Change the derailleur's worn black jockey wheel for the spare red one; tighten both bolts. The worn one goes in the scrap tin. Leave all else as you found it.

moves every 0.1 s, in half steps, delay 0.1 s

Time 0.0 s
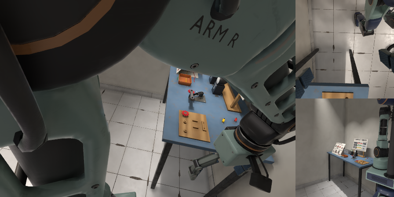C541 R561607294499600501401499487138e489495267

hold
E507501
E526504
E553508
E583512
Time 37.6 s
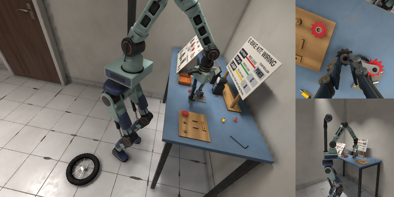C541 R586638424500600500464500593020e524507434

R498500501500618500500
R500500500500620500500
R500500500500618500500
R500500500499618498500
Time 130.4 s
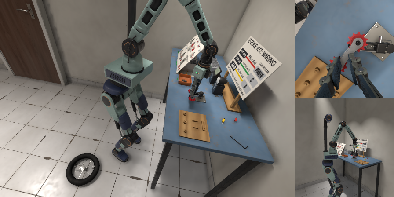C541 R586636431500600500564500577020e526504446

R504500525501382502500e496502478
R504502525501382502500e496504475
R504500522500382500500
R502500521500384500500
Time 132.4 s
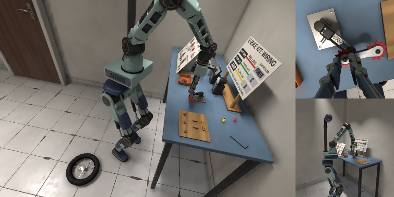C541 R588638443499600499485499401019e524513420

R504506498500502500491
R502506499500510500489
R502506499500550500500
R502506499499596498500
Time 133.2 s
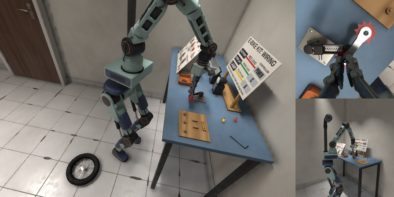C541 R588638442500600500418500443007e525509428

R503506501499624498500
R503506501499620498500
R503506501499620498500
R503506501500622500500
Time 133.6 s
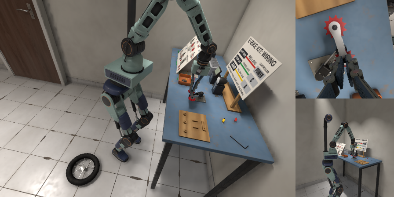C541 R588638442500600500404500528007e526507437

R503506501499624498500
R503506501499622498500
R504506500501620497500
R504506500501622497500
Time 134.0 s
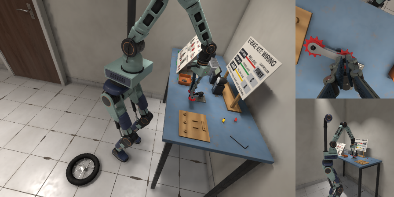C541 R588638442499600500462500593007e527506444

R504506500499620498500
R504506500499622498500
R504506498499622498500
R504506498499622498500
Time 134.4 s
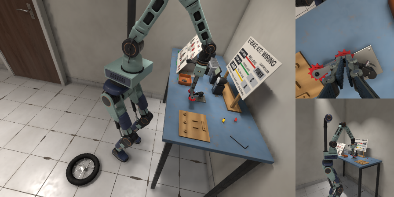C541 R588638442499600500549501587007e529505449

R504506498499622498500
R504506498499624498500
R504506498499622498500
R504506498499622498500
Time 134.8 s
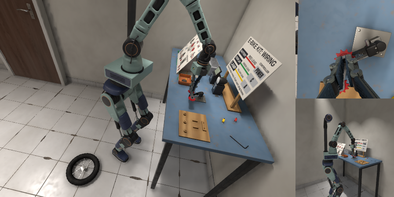C541 R588638442499600500599501516007e530505455

R504506498498620496500
R502506499498622496500e506504521
R501506497499622498500
R501506497500622500500
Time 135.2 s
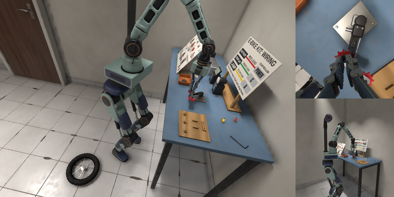C541 R588638442500600500574500433007e530505460

R502506499499622498500
R502506499499614498500
R502506499500572500500
R502506499498528501500
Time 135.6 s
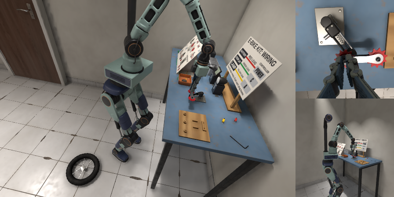C541 R588638442500600500496500400007e532506466

hold
hold
R502506499500502500514
R502506499500502500513
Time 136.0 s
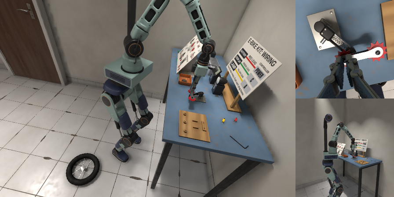C541 R589638442499600500485500401007e532507467

hold
hold
R502502499
R503484496500496500500
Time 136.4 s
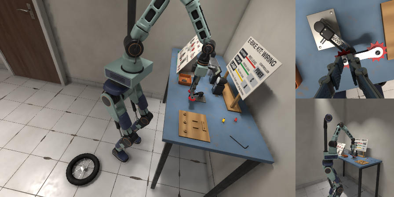C541 R589639442499600500485500401018e532507467

R507464492499486498500
R513462482499466498500
R518476473500444500500
R525492465498424501500
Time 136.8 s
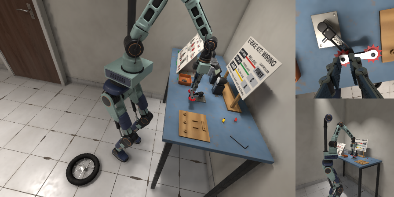C541 R590633440500600499498499400020e529505466

R529498459498410501500
R531500455498400501500
R532500453498396501500
R532500453496394502500
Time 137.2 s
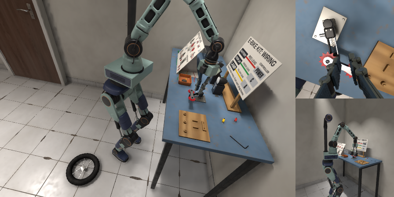C541 R596632432500600499559499419020e533507459

R532500453496394502500
R532502453496394502500
R533500450496394502500
R531500451496394502500
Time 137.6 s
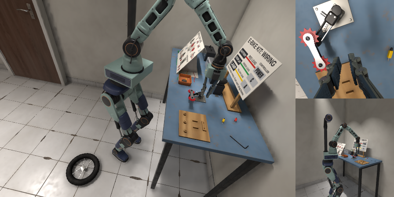C541 R603632421501600497599499487020e537510450

R532500453496392502500
R532502453495394503500
R532500453496396504500
R533500450496394504500
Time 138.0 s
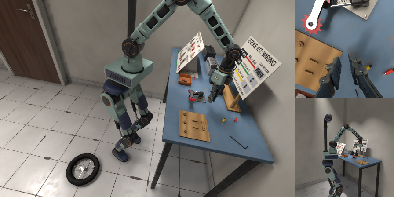C541 R610632411502600496578501562020e540514440

R531502451496396504500
R532504453493394504500
R534506452494394505500
R535512449494396505500
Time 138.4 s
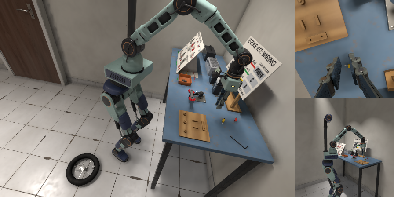C541 R617632400503600494509505599020e542520430

R536516446494394505500
R536522446494394505500
R538526445494394505500
R539534443492396506500
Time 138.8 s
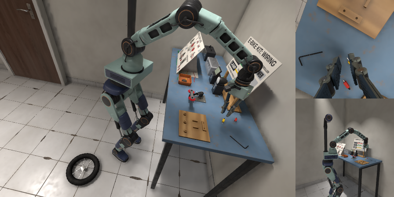C541 R625635388504600493435508575020e546530418

R540538442492394506500
R539542443492398506500
R537542444492400506500
R533536450492410506500
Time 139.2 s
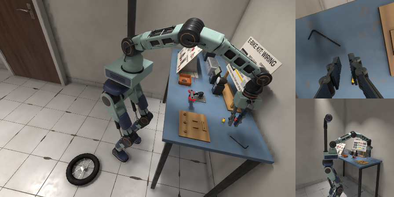C541 R633643376505600492400505507020e551547409

R529530459494426505500
R522524469493444504500
R517518476495458503500
R510508488498476501500
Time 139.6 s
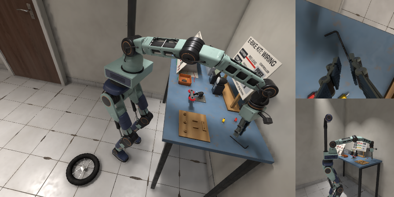C541 R639650366505599491412501452020e556563406

hold
hold
hold
R496512497497502499496
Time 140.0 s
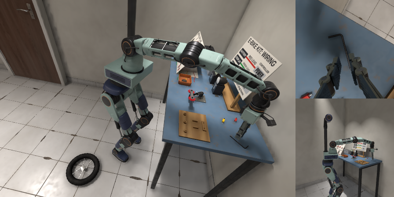C541 R641651365506599491418500443020e558566407

R492526497
R493528499500502500500
R497522499500502500500
R499518498
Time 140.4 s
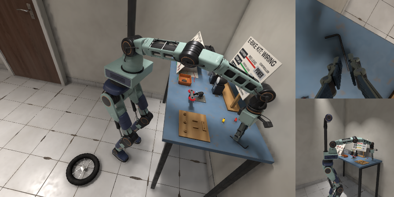C541 R639655365506599490417499444016e557566406

R500516500
R500516500
R500514500
R500516500
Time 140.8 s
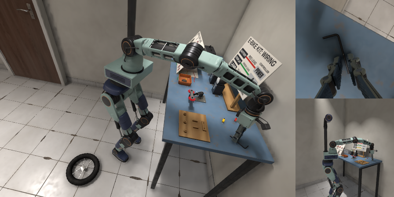C541 R639658365506599490417500444016e557567406

hold
hold
R500516500500500500492
R500516500500500500492
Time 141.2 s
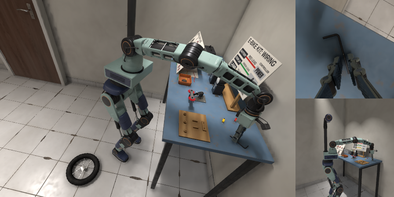C541 R639658364507599490417500444016e557568406

R500516500501500502492
R497516499499500503495
hold
hold
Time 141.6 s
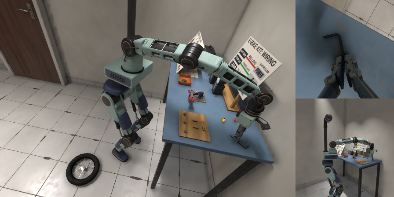C541 R640659365507599490417500444004e557568406

hold
hold
hold
hold
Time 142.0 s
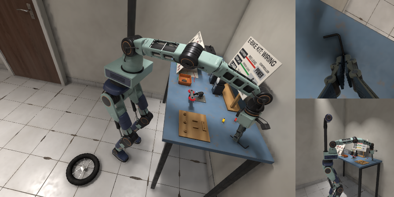C541 R640659365507599490417500444004e557567406

hold
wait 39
R496506497
R496494497
R495482498
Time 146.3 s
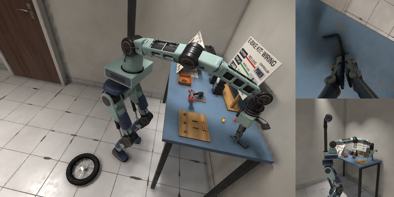C541 R640659365506599490417500444004e557567406

R496468502500502500500
R495464507500508500500
R490466516500516500500
R483458529500528500500
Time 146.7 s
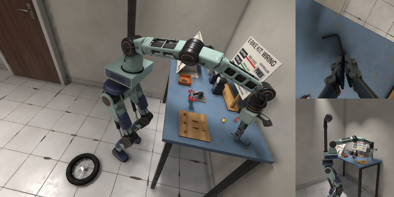C541 R638652366506599490415500448003e556563406

R473450540502540499500
R466442548502548499500e473424513
R461436555503554501500
R458438563503562501500
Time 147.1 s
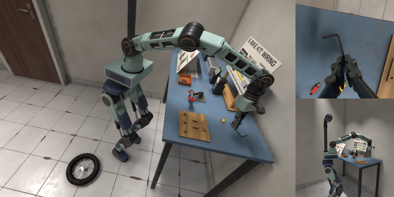C541 R632641375503599488403500477003e551548408

R455446572502568499500
R451462576502572499500
R447480578504576498500
R447494582506580499500
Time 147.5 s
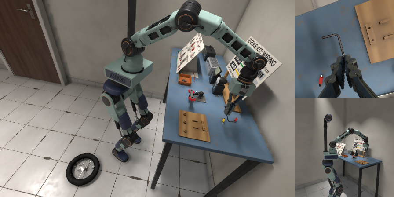C541 R622631390499599489404502528003e545530417

R445500583504582500500
R444504586504582500500
R446504585504582500500
R446504580503582501500
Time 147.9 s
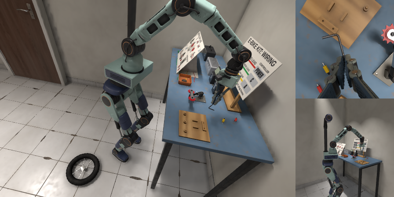C541 R610631408494600494438501578003e540519427

R444504581502582504500
R447504578502576504500
R453504571500568504500
R465510555500554504500
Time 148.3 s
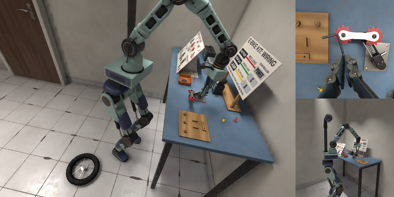C541 R598632425491600499492500600003e535512438

R476520537500536504500
R487520518501520502500
hold
hold
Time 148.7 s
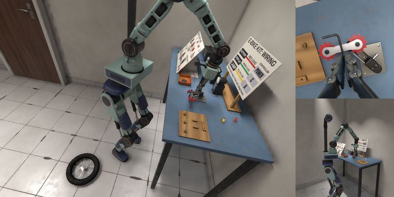C541 R594635432489599501517501599003e534510442

hold
hold
R497506499
R497512499503500501500
R499512498
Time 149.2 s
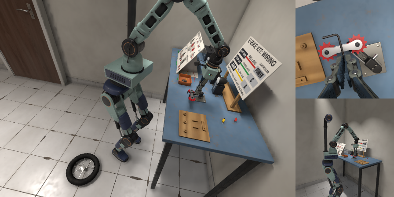C541 R593636432489599501516501599003e534510442

R499510498
R500508500
R500506500
R500504500
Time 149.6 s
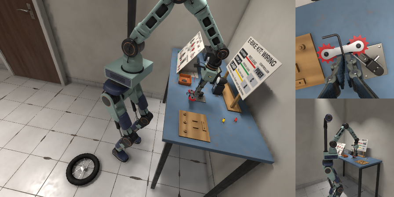C541 R593638432488599502517500599003e536511441

hold
hold
R500500500500500500504
hold
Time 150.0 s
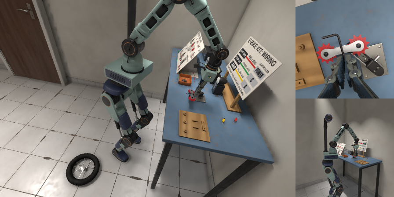C541 R593638432489599502517500599003e536511441

hold
hold
R500500500499500498500
R498500501499500494500
